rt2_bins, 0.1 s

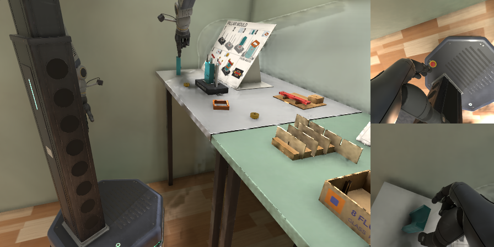R 542 61 910, 0 0 -100, 71 71 0, 44, tips 15 7 124, 15 87 125, 6 44 74, -10 40 66, -21 39 59. L 42 153 637, -16 -71 -69, 2 -70 72, 96, tips 15 12 123, 21 -106 124, 4 -106 125, -13 -107 122, -28 -104 102. Base. Camera -375 -800 1109, 67 60 -43, 67 -74 1

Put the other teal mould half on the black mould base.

0 128 128 123 128 128 128 138 128 128 128 128 128 128 128 128 128 128 128 128 128 128 128 128 128 128 128 128 128 0 128 128 128 128 128 128 128 128 128 128 128 128 128 128 128 128 128 128
